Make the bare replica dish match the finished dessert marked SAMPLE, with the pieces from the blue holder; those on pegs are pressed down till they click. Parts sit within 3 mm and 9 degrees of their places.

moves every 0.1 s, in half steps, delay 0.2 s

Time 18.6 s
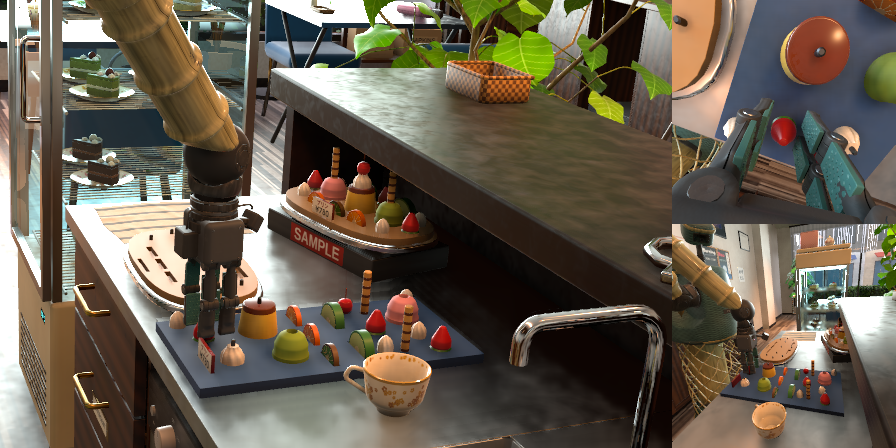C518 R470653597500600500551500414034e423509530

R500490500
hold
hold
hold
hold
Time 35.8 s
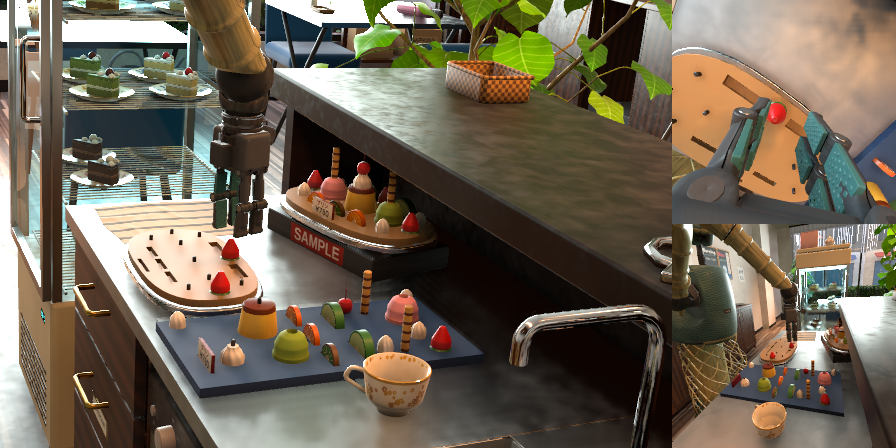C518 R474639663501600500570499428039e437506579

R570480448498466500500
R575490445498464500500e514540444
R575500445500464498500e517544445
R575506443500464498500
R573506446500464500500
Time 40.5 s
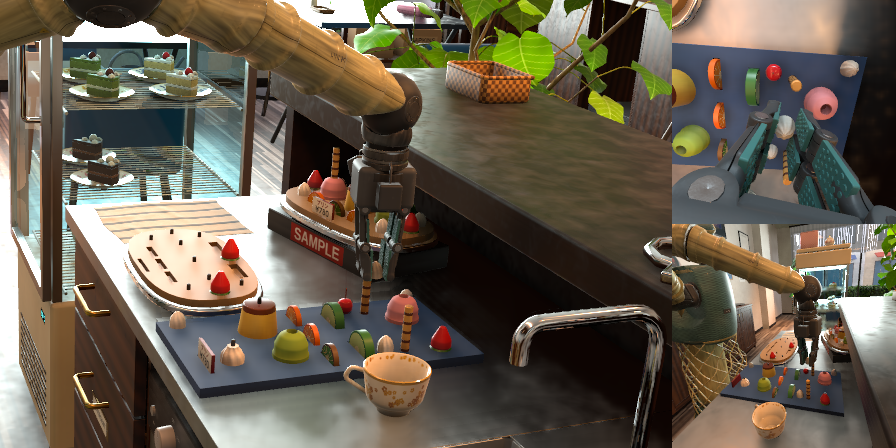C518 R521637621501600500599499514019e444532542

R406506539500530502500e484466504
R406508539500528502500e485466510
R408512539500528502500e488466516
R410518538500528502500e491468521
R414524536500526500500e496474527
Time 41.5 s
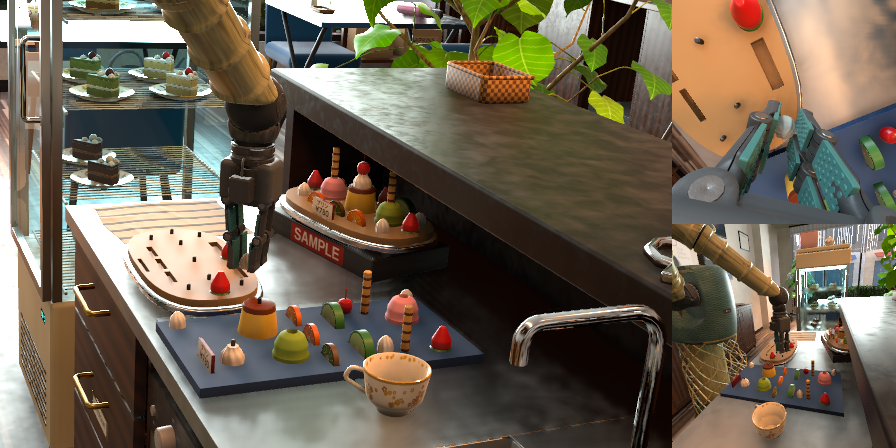C518 R478647638501600499595499468019e439517551

hold
hold
hold
hold
R500504500
R500508500
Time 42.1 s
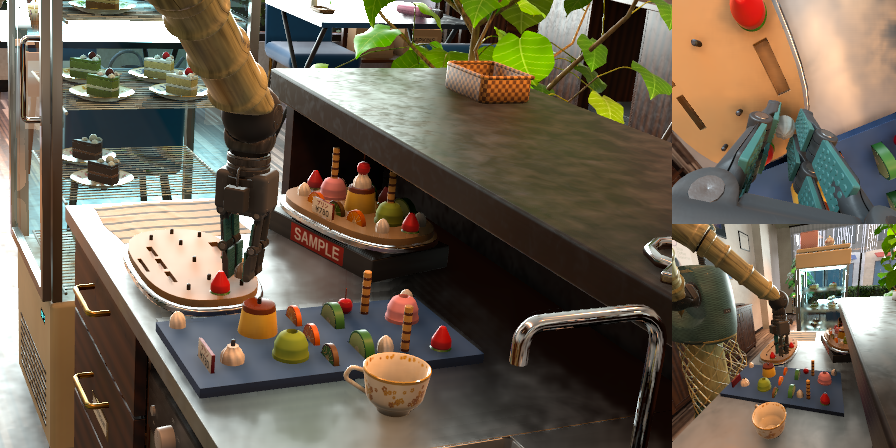C518 R478649638500600500595500468019e440518552

R500510500
R500512500
R498516500e506510501
R500522500e508514503
R500518500e507510505
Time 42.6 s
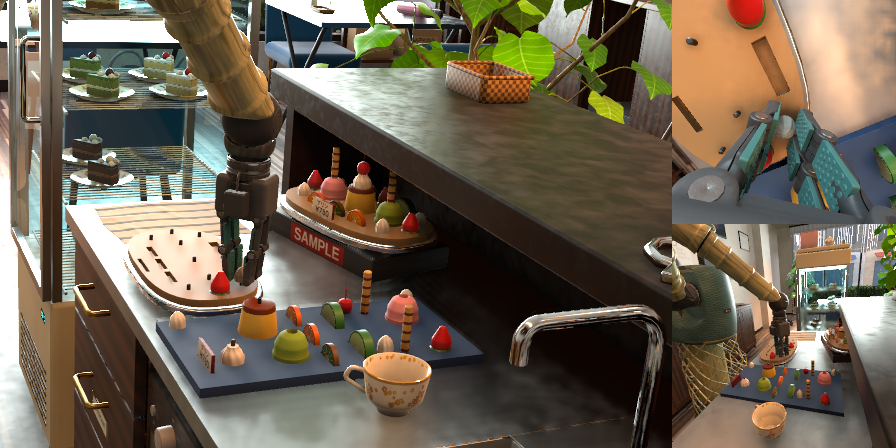C518 R478651638500600500595500468019e440519552

R500518500500500498500e507508507
R500520500
R500518500
R500508500
R500498500
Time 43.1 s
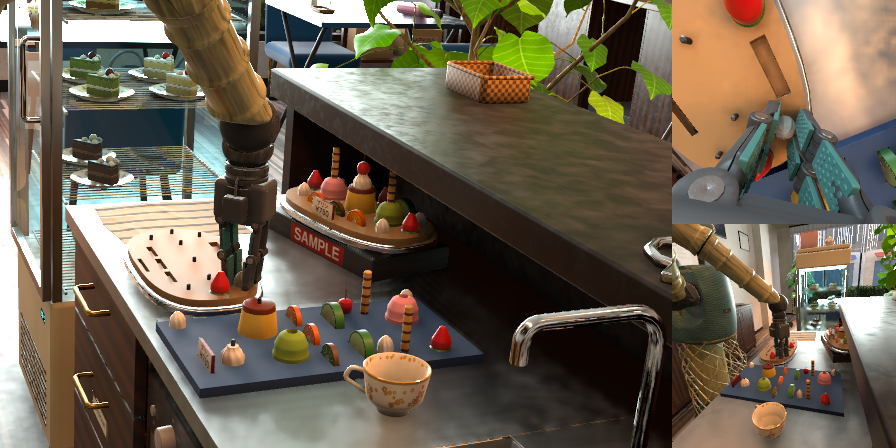C518 R478653638501600500595499468019e441520552

R500496500
hold
hold
R500496500500500500515
hold
R500496500
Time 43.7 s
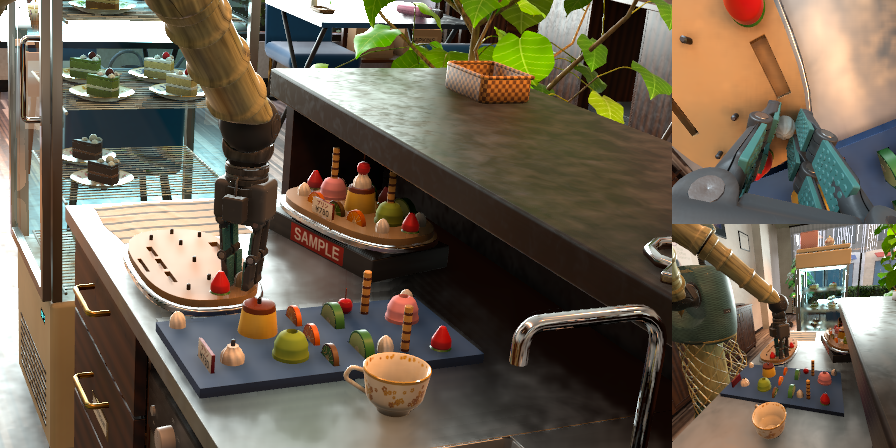C518 R478653638501600500595499468019e441520553

hold
hold
R500498502
R500490500
R500480500
R499466496500502500500
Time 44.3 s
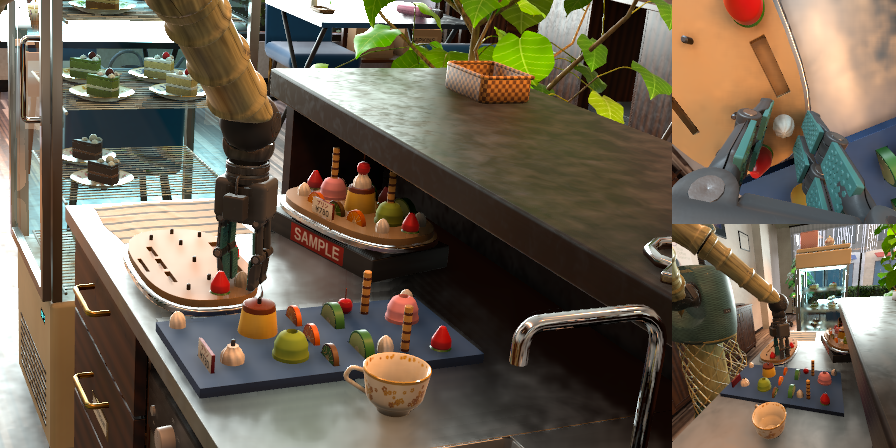C518 R478652638501600500595499468034e441520552

R501448490500504500500e479482477
R505444479500506500500e475482465
R509454464498510500500e473482463
R513470450498516502531e474488457
R515486435500522502500e475498451
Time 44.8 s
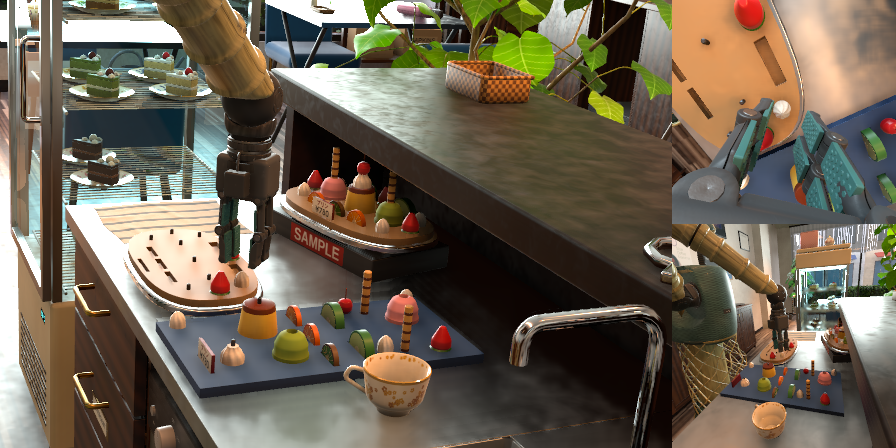C518 R479640635501600500593499464034e434514545

R520500423500524500500e475502447
R521512418500526500500e477508449
R520518425500524500500e482510456
R518522437498520500500e489512467
R512524456498514500500
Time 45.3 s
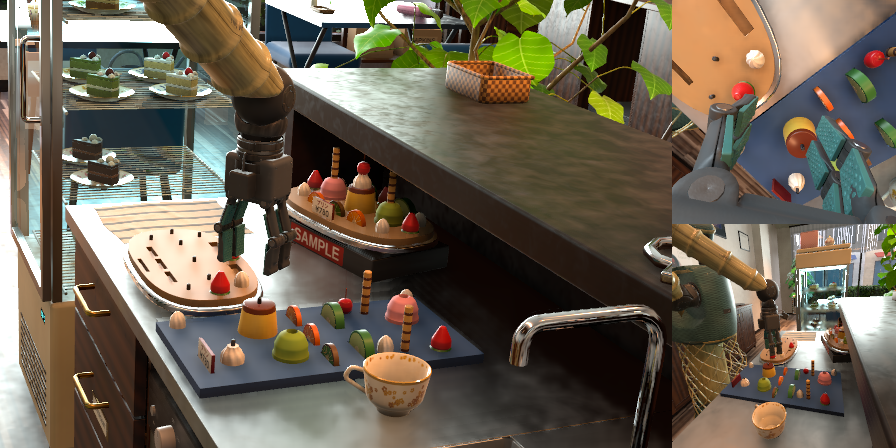C518 R484639615500600501583500445065e428515531

R505522477498508500500
R501516492
hold
hold
hold
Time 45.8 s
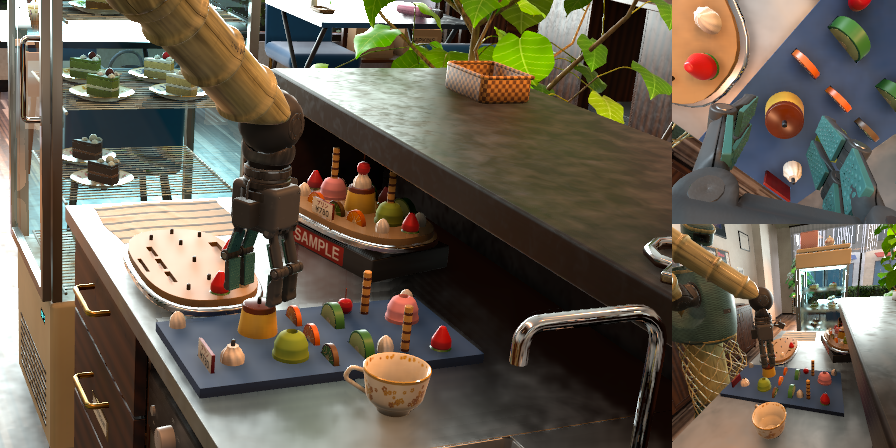C518 R486645606500600500578500437065e428517528

R500518502
R500538502
R502544500e519520507
R500538500e517520504
R498528500
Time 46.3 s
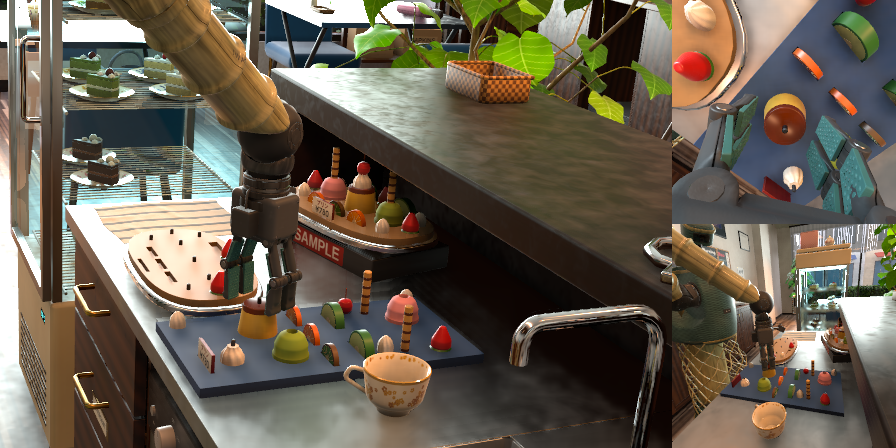C518 R486649607500600499578500437065e430519530

R498516502
R500506502
hold
R500498500500500500474
hold
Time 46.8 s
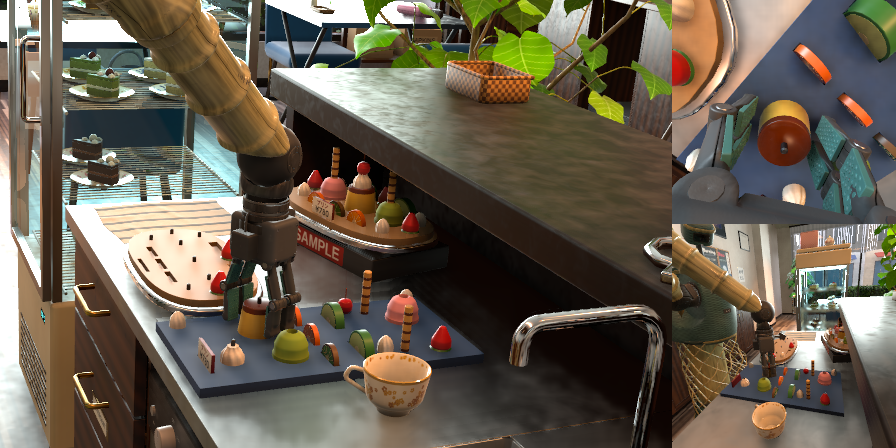C518 R486656607500600499578500437065e433522531

hold
R498500500
hold
hold
R500496502
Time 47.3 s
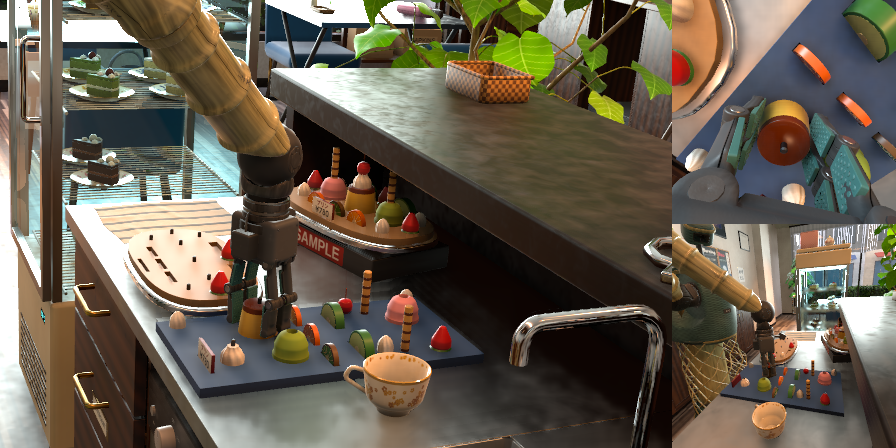C518 R486656606500600499578500437050e433522531

R498484502
R497470505
R492456513
R487444526e482474500
R478444545500500500500e488472514
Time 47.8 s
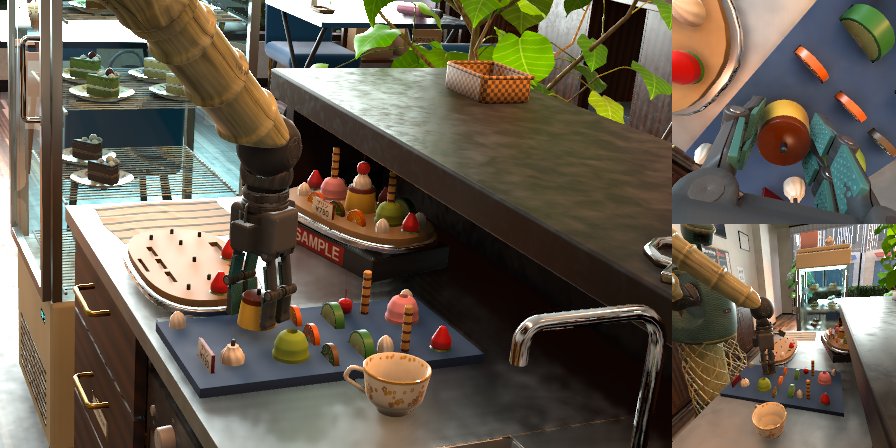C518 R485650608500600500578500437050e430519531

R468452561e494468531
R460468574e504468546
R455480583e510472557
R453488587e513476565
R453494587e515482567
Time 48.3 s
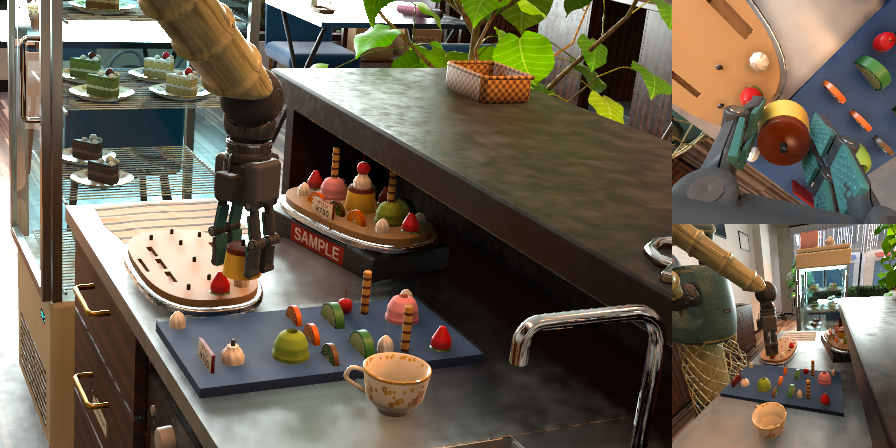C518 R477639623500600499578499437050e429512537

R453500587e516484571
R453504587e516486574
R455510583e517492576
R458518578e516496574
R466528563e517504566
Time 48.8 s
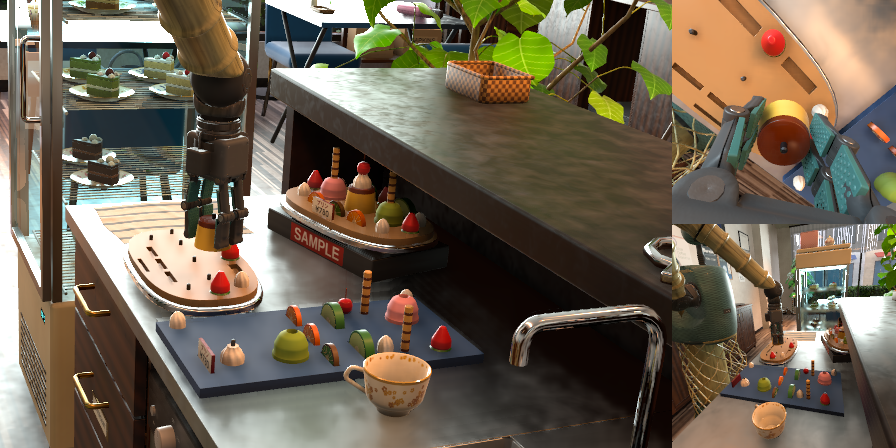C518 R465639647500600499578499437050e433506557

R474532546e516508554
R485530526e515512534
R495526509e511512519
R500514502e505506507
Re502502500
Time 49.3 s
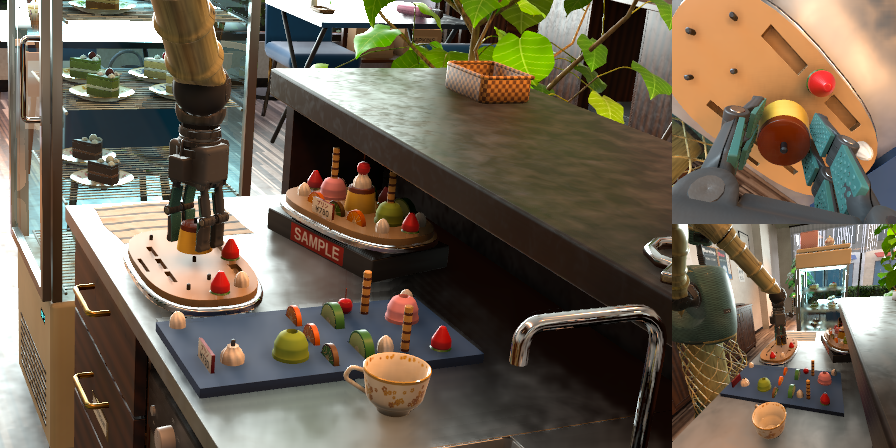C518 R458648660500600499578499437050e438507575

R498498500
hold
R500500500
R500504500
R500508500
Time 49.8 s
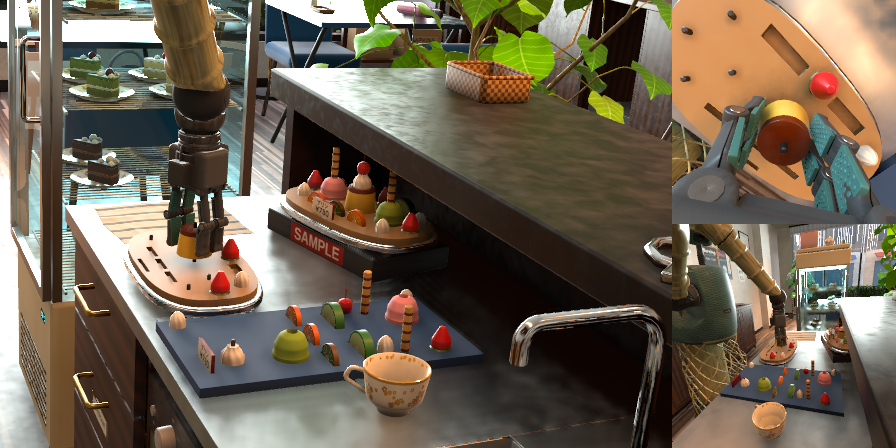C518 R458648660500600500578500437050e438508575

R500510500
R500512500
R500514500
R500516502
R500516502
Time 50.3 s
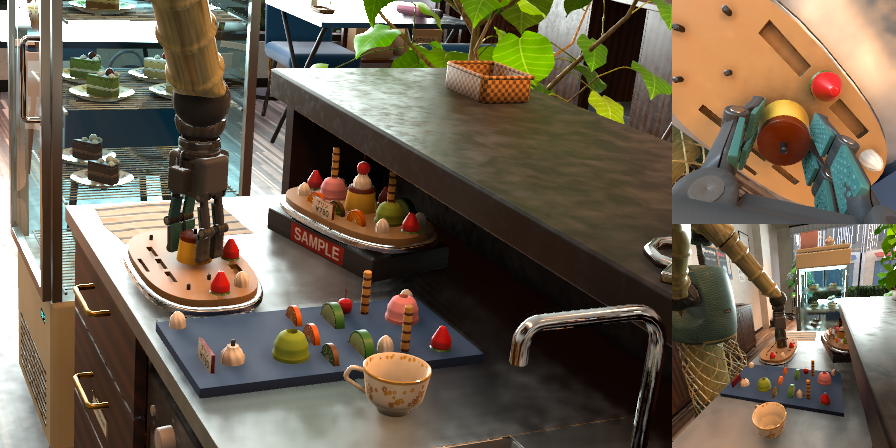C518 R458651660500600500578500437050e439509577

R500520500
hold
R500518500
R500508500e502506502
R500498500e499502494
R500496500e499500496
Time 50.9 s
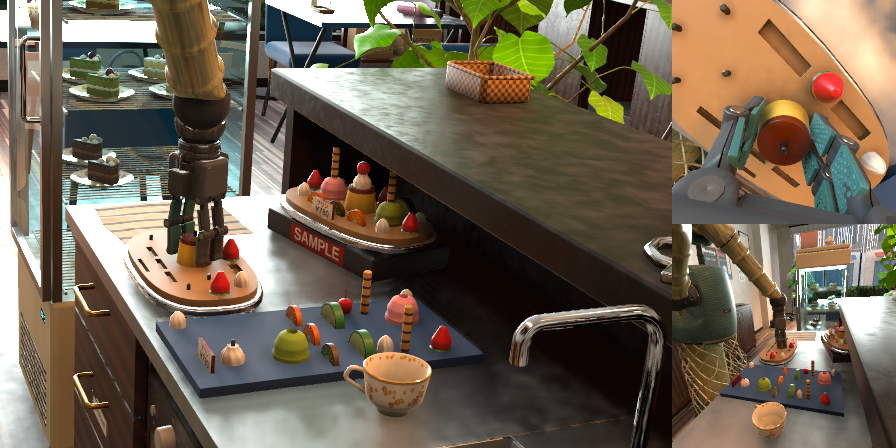C518 R458652660500600499578499437050e440509577

Re500498498
hold
hold
R500496500500500500515
hold
hold
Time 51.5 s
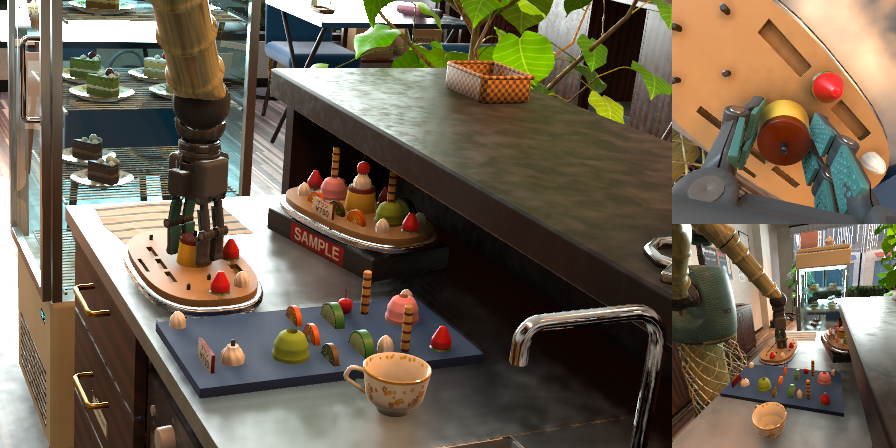C518 R458652660500600499578500437050e440509577

hold
hold
hold
R498492500
R500478500
R499462496
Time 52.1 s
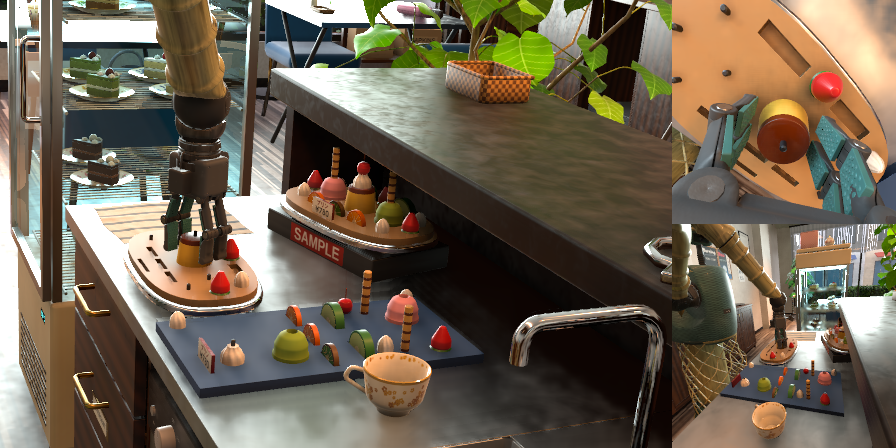C518 R458651660500600499578500437065e439509577

R499446490e479478465
R499442476e475476449
R501448460e472478441
R500462443500500500469e471484433
R500478427e472492425
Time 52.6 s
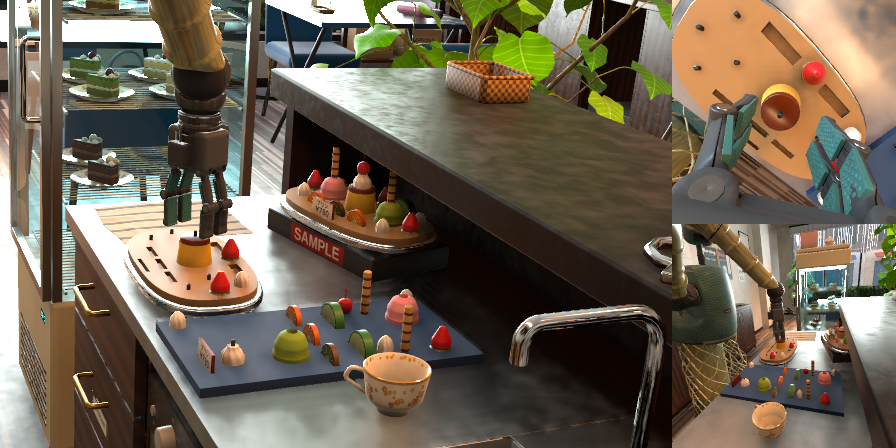C518 R458637654500600500578500437065e433503566

R501494415e473500423
R502508411e475506423
R501518407e477512422
R501522407e478516424
R500526409e476518429
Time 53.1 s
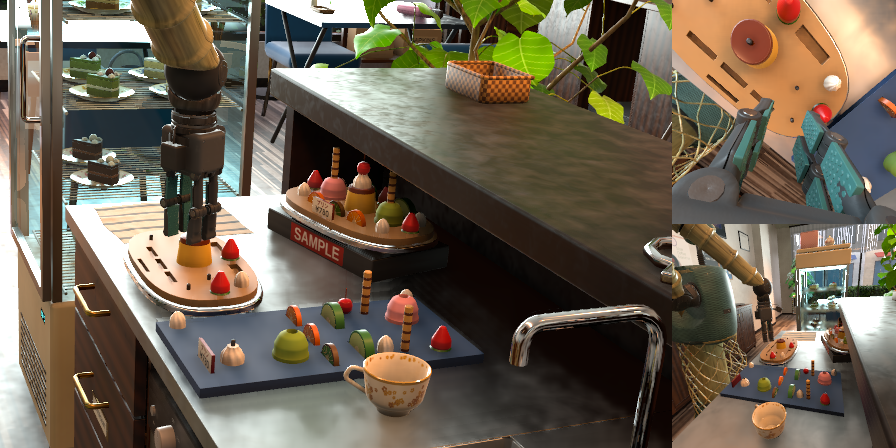C518 R458636631500600500578500437034e425503543

R500530411e477520433
R499534421e482520444
R502536439e493522463
R501536460
R499530480
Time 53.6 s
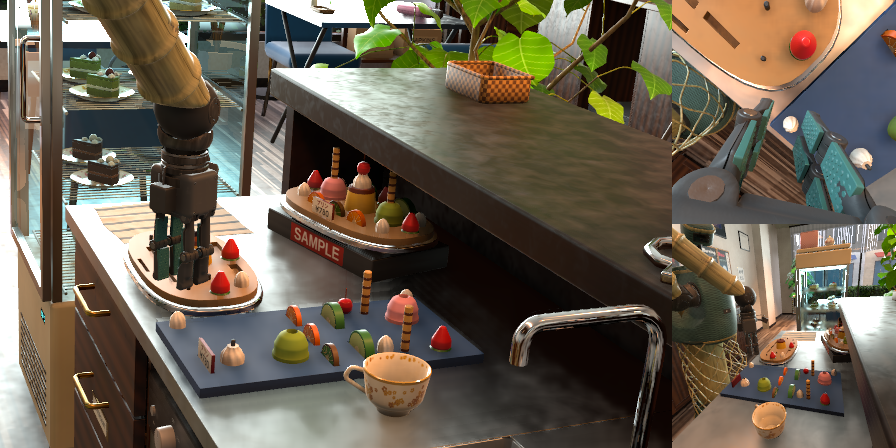C518 R458645609500600500578500437034e420509526

R499518494
R500508500
hold
hold
hold
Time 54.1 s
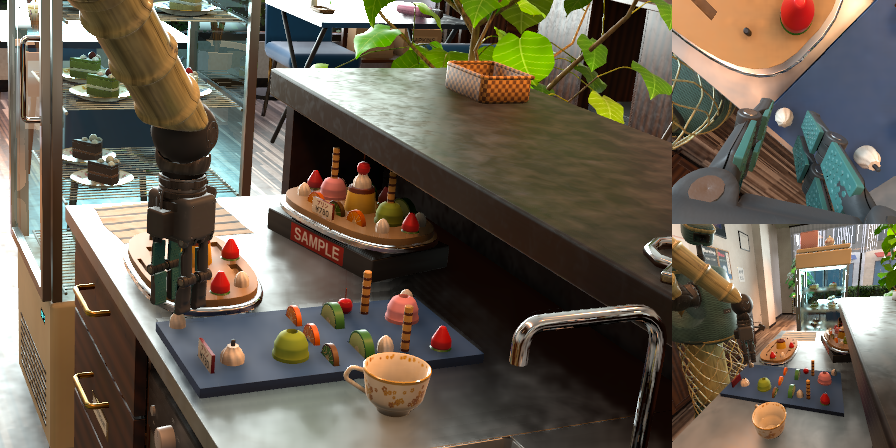C518 R458650606500600500578500437034e421511526

R500512500
R500524500
R500528502
R500526502e515514508
R498518500
R500510500
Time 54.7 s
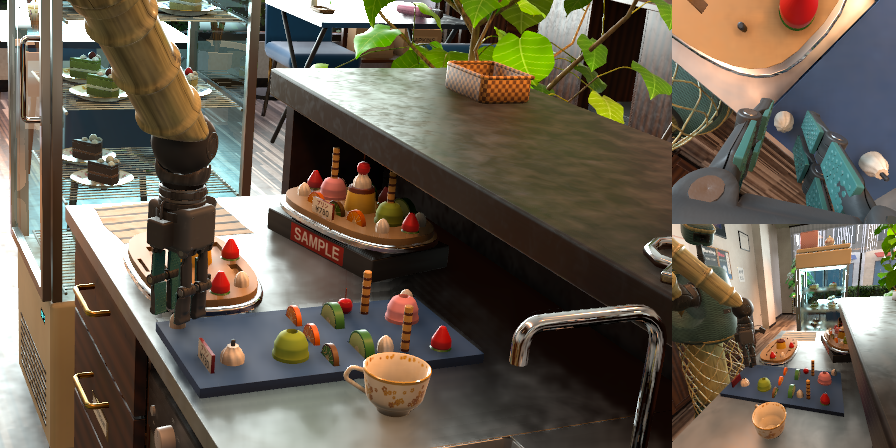C518 R458654606500600500578500437034e424512528

hold
hold
R500498500500500500474
hold
hold
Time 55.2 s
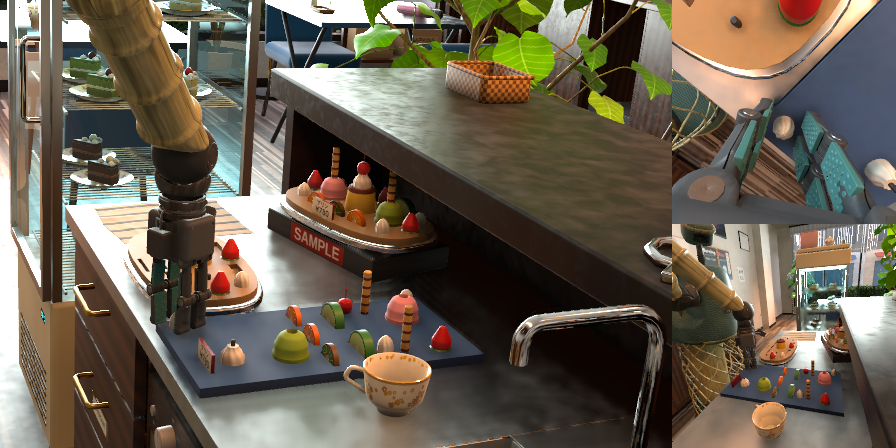C518 R458657606500600500578500437034e425514528

R498500502
hold
hold
R500496502
R501488504500498500500
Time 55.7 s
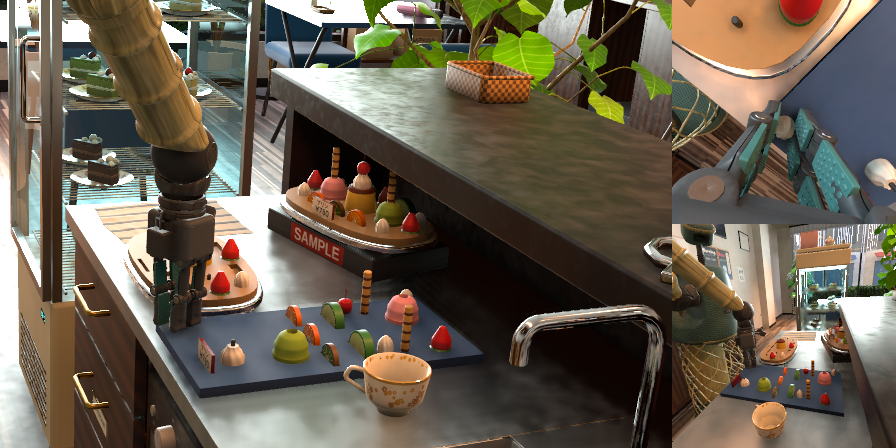C518 R458657606500600500578500437019e425514528

R499478510500496500500
R500466528500488500500
R501458548500480500500e503486520
R503456566500474500500e510488531
R502462572500472500500e515490538
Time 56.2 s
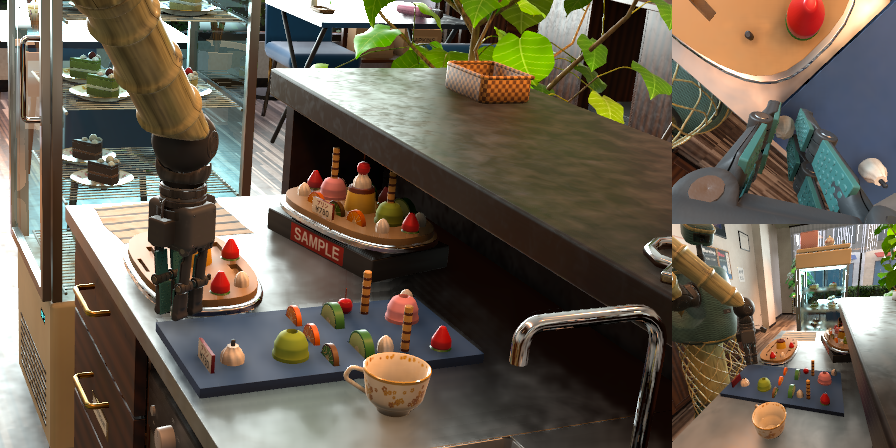C518 R458651610500600500582500443019e425511531

R501474568500474500500e520496540
R502488556500476500500e521502535
R502506542502482500500
R502522528502490500500
R500528514500494500500
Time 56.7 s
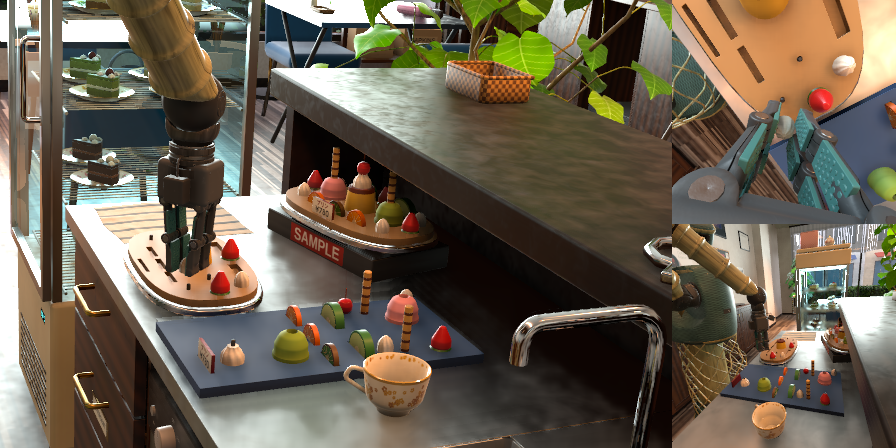C518 R459644627500600499593499463019e429509540

R499524504
R498514500
hold
hold
R500498502
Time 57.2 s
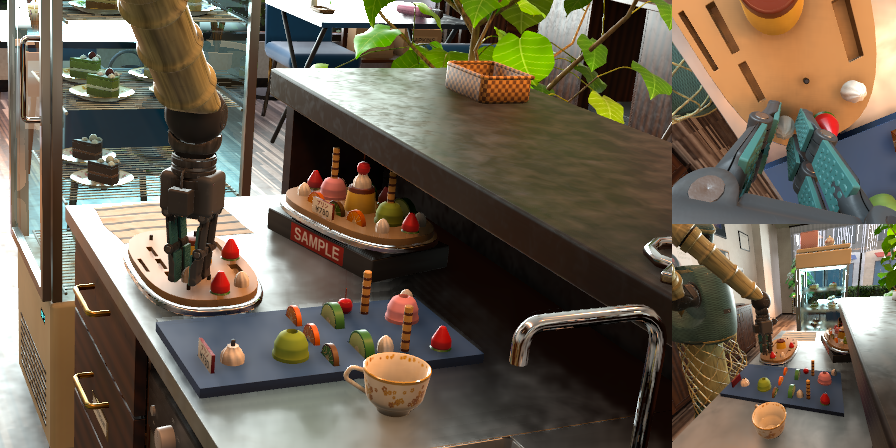C518 R459649630500600499595500468019e433512545

hold
hold
R498504500
R498508500
R500512500
R500512500
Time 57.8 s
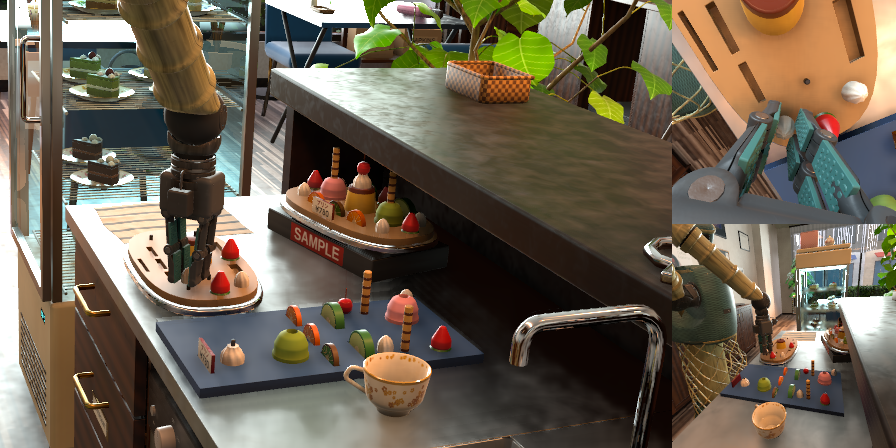C518 R459650630500600499595499468019e433512545

R500514500e508512499
R498516500
R500516500
R500520500
hold
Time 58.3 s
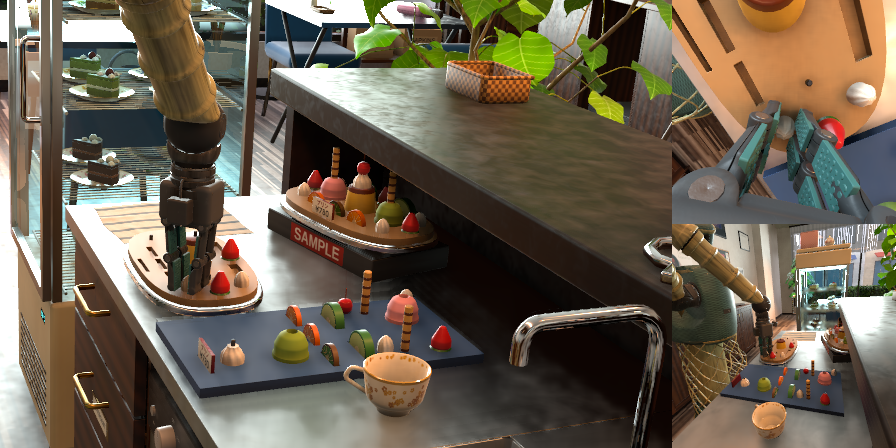C518 R459653630500600499595499468019e435514546

R500518500
R500508500
R500498500
R500496500
hold
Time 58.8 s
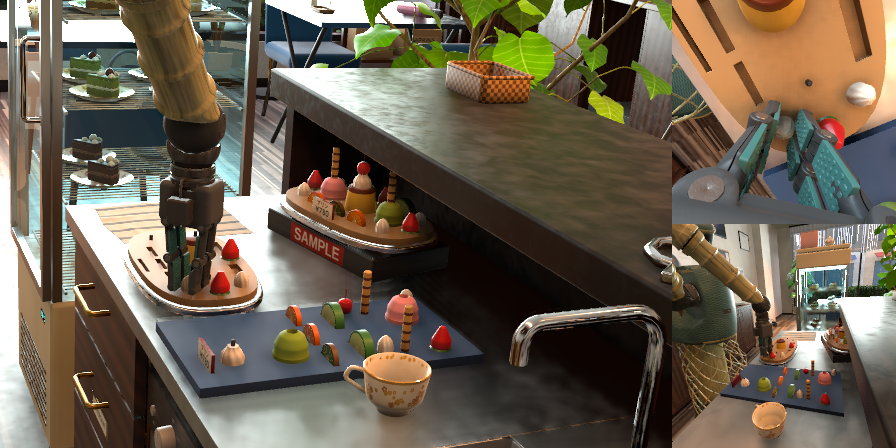C518 R459653630501600499595499468019e434513546

hold
R500496500500500500510
R500496500502500500509
hold
hold
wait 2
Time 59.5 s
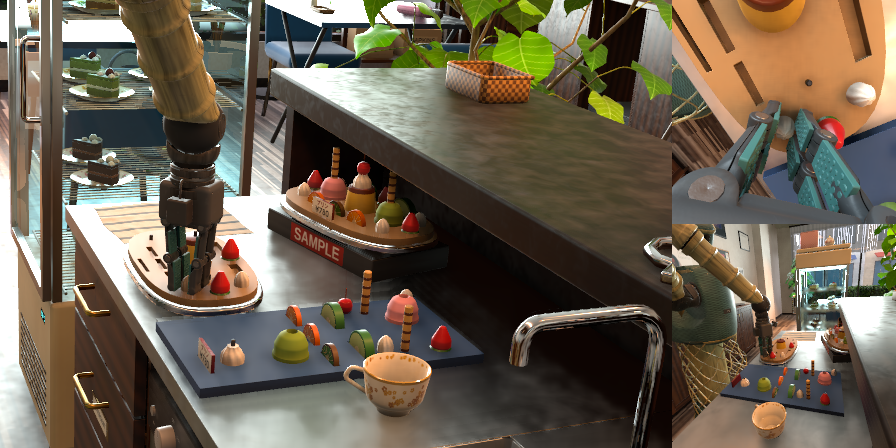C518 R459653630501600500595499468019e434513546

hold
hold
R498500502
hold
R500490500
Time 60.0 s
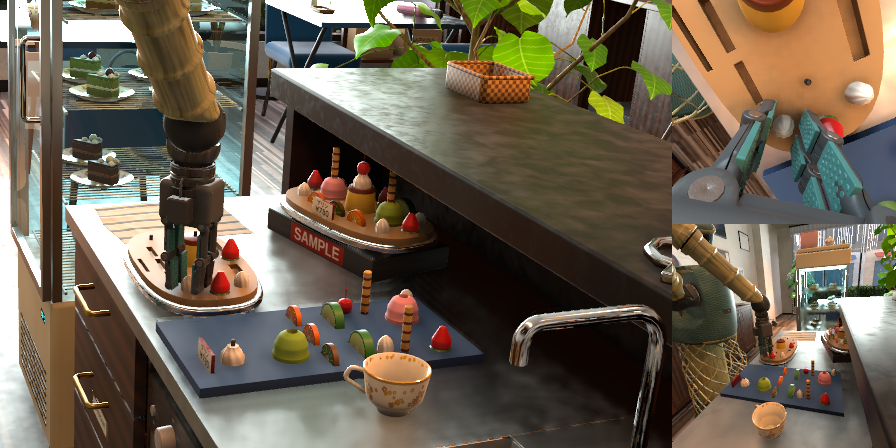C518 R459652630501600500595499468028e434513546

R500478500
R504464497498498500500e487494480
R511448494498494500500e480490470
R522446487500490500500
R535456479500484502500
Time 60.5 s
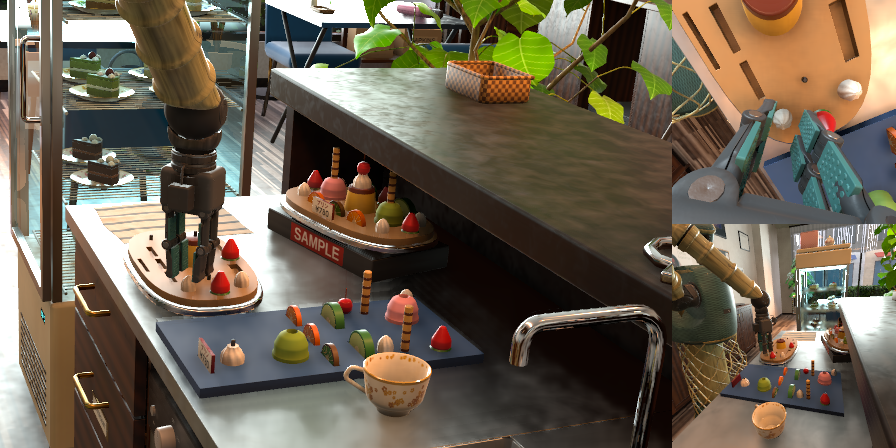C518 R460646630501600499595499469028e432512543

R551472471500476500491
R564490463500470500500
R571504460500468500500e509540464
R571514460500468500500e512544468
R571520458500468500500e513542474
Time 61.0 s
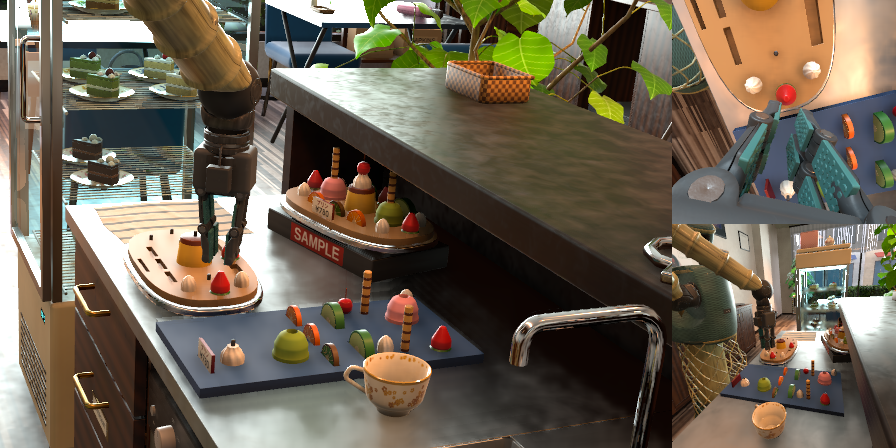C518 R473638622500600500599500490019e428514533

R573520458500466498500e513542478
R573520458500466498500e514540482
R571522460500466498500e514540486
R566522463498470498500e515540490
R558524466498474498500e513534494
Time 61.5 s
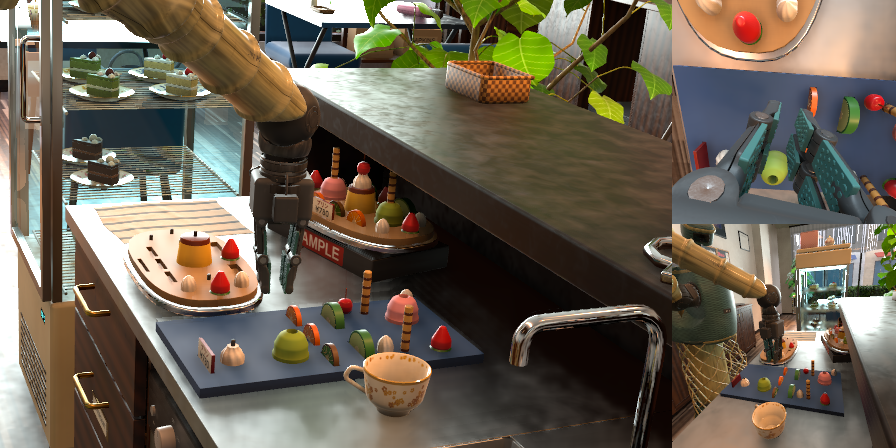C518 R493643610499600500598501522019e432526526

R543524476500480498500
R525522489500488498500
R510516497
hold
hold
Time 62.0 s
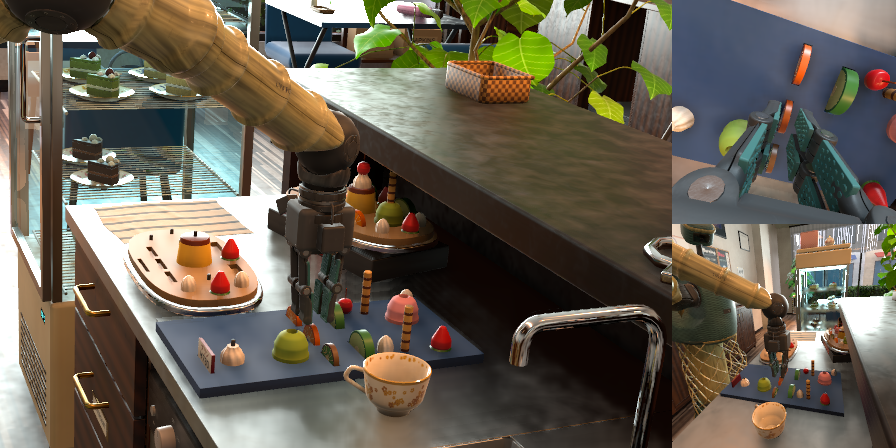C518 R505650603500600499592501540019e435534524

hold
hold
hold
R500512500
R500522500
R500528500
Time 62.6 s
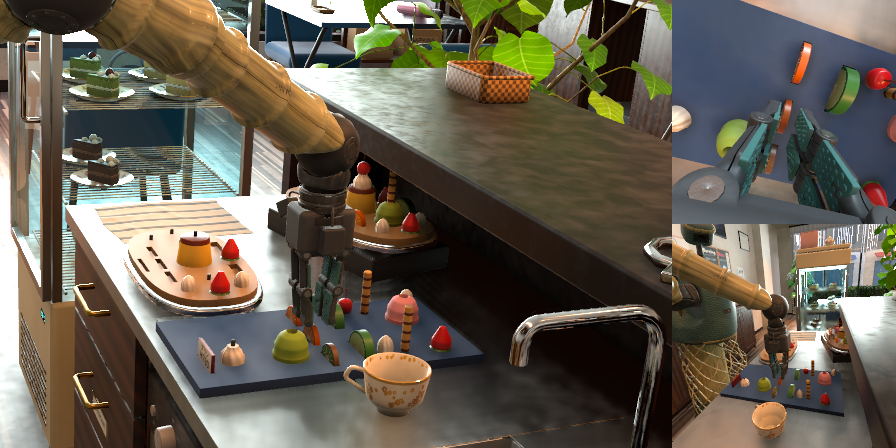C518 R505650603500600499592500540019e436535524

R500524500
R498516500
R498508502
hold
R500502500
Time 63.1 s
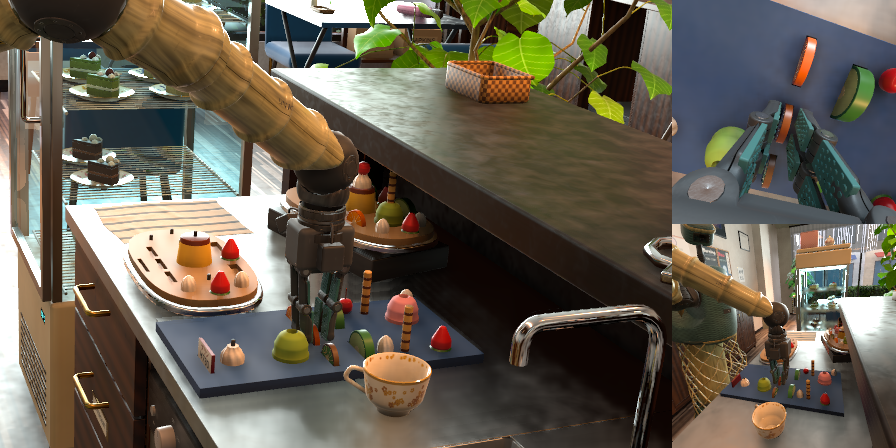C518 R505656603500600499592500540019e438537526

R500500500500498500481
hold
hold
hold
hold
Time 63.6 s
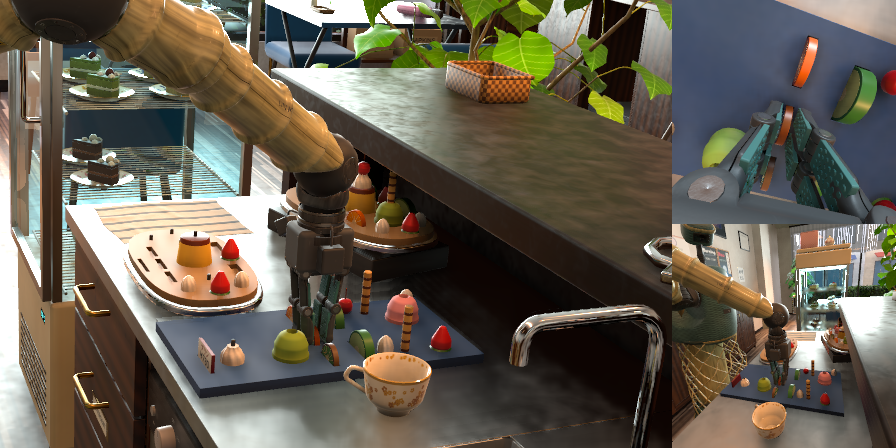C518 R505657603500600499591500541007e438537526

hold
R498496500
R498482500
R496468503e491492491
R486454512
R472446520
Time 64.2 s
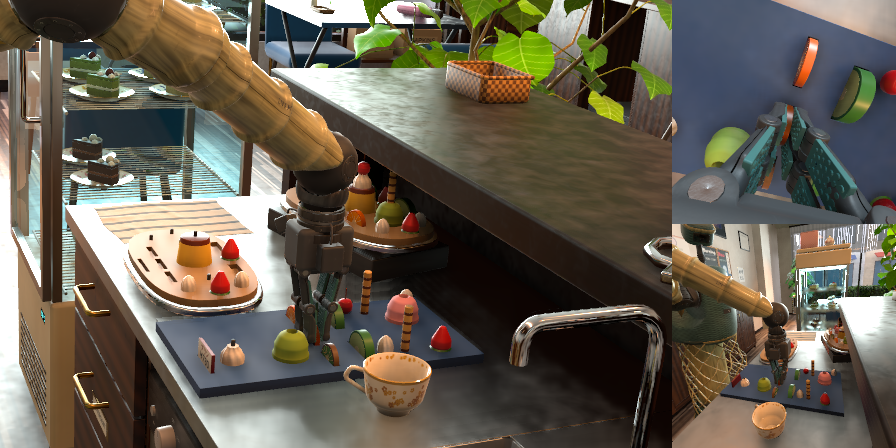C518 R505654603500600499591500541007e437536525

R451446537502502502500
R430454550e484468500
R421466557502500502500e487470506
R417476560e492472513
R414484562502500502500e496474517
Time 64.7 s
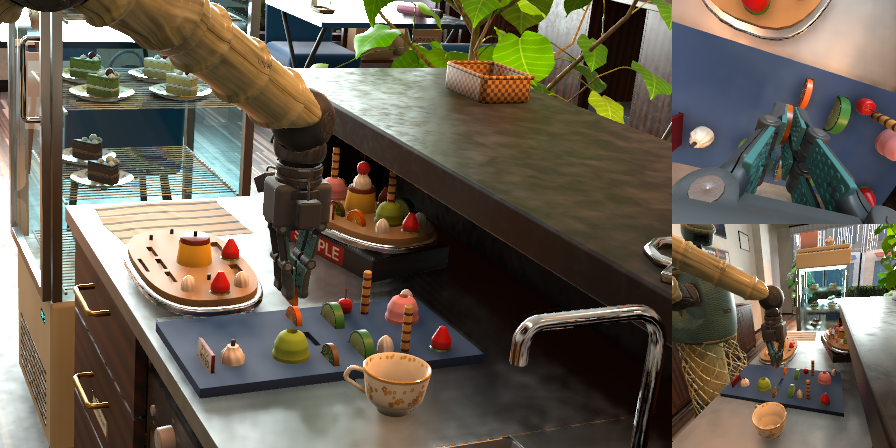C518 R494642611500600500592500540007e432528524

R414490562503500504500
R413494560503500504500
R414498562504500501500
R415508560e509484535
R421518555502500502500
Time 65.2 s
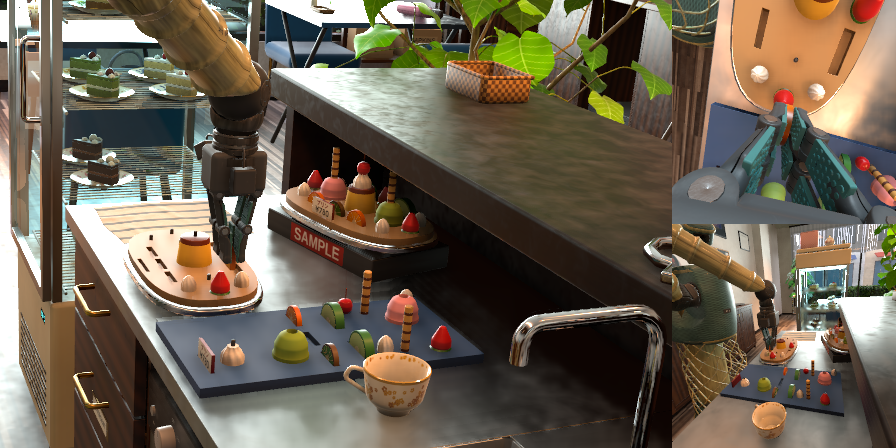C518 R471638627499600502592500540007e431520531

R437534543503502504500
R456542532
R476540517502500502500
R491532507e515518510
R498518500
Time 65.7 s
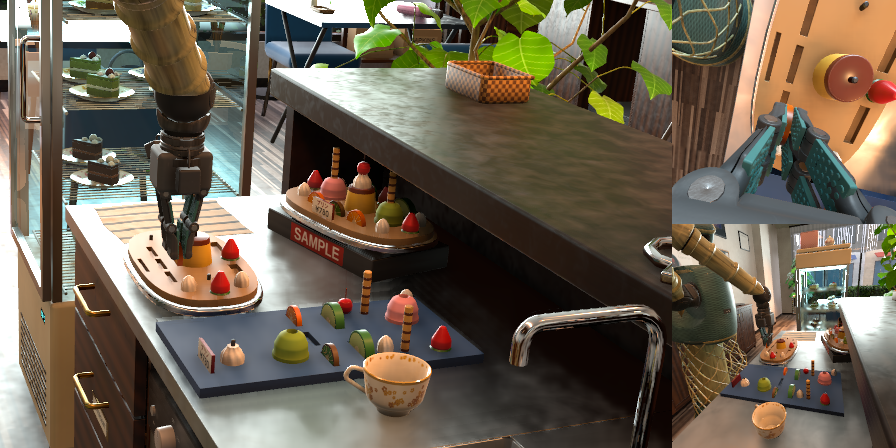C518 R452645641499600504592500539007e435517543

hold
hold
hold
R500504502
R498510502
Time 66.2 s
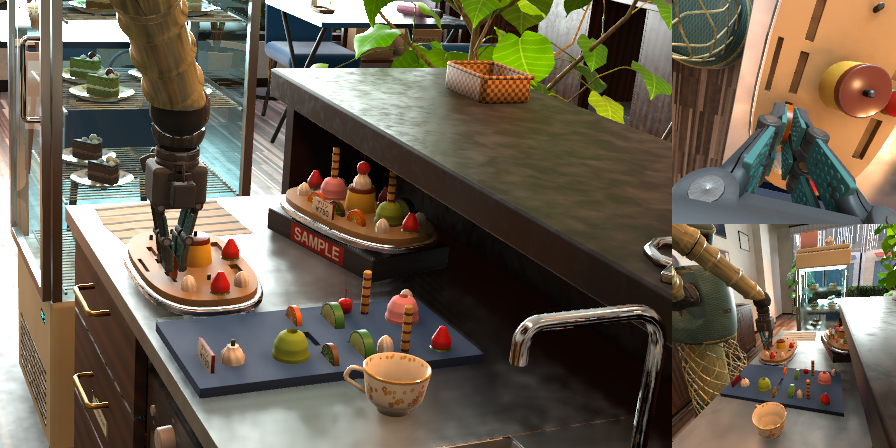C518 R451649641498600505592500539007e438520544

R498508502
R498504500
hold
R498502498
R500502498
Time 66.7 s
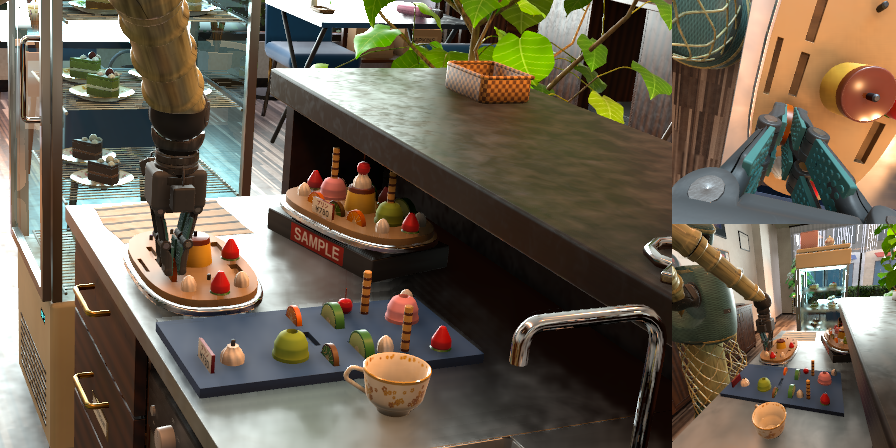C518 R451651642498600505592500539007e438520545

R502504498
R500508500494500499500
R499512504489500495500
hold
R500502502498500498500
